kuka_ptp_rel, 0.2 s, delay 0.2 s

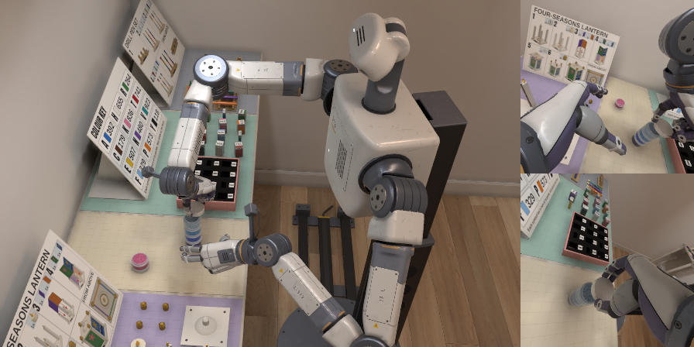R joints 90 17 -110 86 101 -106 -165, 480 -125 966, 0 0 -100, -59 -81 0, 42, tips 17 18 124, 24 74 125, 6 74 125, -10 43 56, -22 42 51. L joints 19 43 -44 131 15 -54 99, 474 54 1008, 20 -76 -62, -97 -25 0, 96, tips 15 12 123, 23 -106 124, 6 -106 125, -10 -40 66, -21 -39 60. Torso joints 776. Base. Camera 574 1041 2192, -17 -71 -69, -98 20 3

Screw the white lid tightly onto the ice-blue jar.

R: GRIP(27.2)
L: PTP_REL {A1 0.33, A2 -0.41, A3 -0.62, A4 -0.12, A5 0.52, A6 0.19, A7 -0.33}
